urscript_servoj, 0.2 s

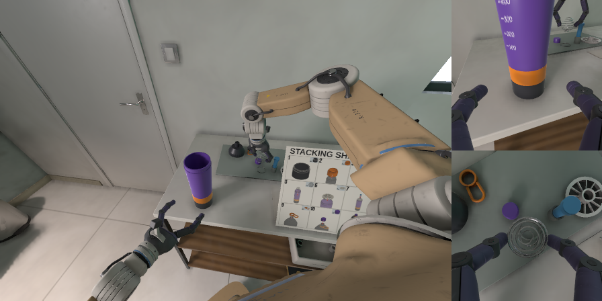R joints 108 40 -127 85 -76 -6 -63, 452 -475 103, 11 -39 -91, -96 -28 0, 47, tips 0 -32 146, 0 32 147. L joints 15 14 -49 101 -14 -20 111, 399 -79 86, 53 -82 -24, -84 -54 0, 103, tips 0 60 147, 0 -60 147. Torso joints 516. Base. Head -33 39. Camera 93 -48 576, 65 -42 -63, -54 -84 0
servoj([1.8801, 0.6936, -2.2205, 1.4809, -1.3254, -0.1120, -1.0967]) # right
rq_move(159) # right
set_thumb([0.000, -0.032, 0.146]) # right
set_index([0.000, 0.032, 0.147]) # right
servoj([0.2532, 0.2367, -0.8630, 1.7650, -0.2397, -0.3437, 1.9424]) # left
rq_move(46) # left
set_thumb([0.000, 0.060, 0.147]) # left
set_index([0.000, -0.060, 0.147]) # left
set_torso([0.516])
set_base([0.000, 0.000, 0.0000])
set_head([-0.5679, 0.6794])

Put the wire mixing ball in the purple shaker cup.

servoj([1.9547, 0.7086, -2.1787, 1.5970, -1.3521, -0.0785, -1.1643]) # right
rq_move(190) # right
set_thumb([0.000, -0.022, 0.144]) # right
set_index([0.000, 0.018, 0.144]) # right
